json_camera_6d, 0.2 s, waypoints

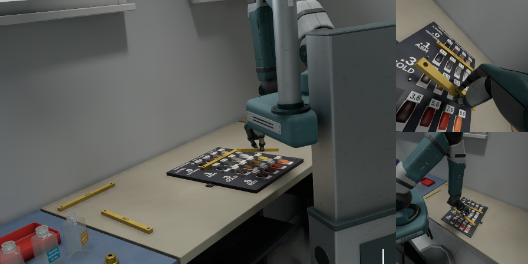R 211 53 1618, 25 93 25, -54 -8 84, 4, tips 15 33 125, 16 61 126, 7 44 67. Base. Camera 582, -11 -96 -26
{"arm": {"position": [0.211, 0.053, 1.618], "rotation": [-0.805, 0.349, -0.481, -0.537, -0.082, 0.839], "gripper": 0.004, "thumb": [0.015, 0.033, 0.125], "index": [0.016, 0.061, 0.126], "middle": [0.007, 0.044, 0.067]}, "base": [0.000, 0.000, 0.000]}

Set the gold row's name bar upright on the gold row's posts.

{"arm": {"position": [0.212, 0.056, 1.621], "rotation": [-0.798, 0.360, -0.483, -0.544, -0.085, 0.835], "gripper": 0.000, "thumb": [0.015, 0.037, 0.123], "index": [0.017, 0.056, 0.124], "middle": [0.007, 0.044, 0.067]}, "base": [0.000, 0.000, 0.000]}
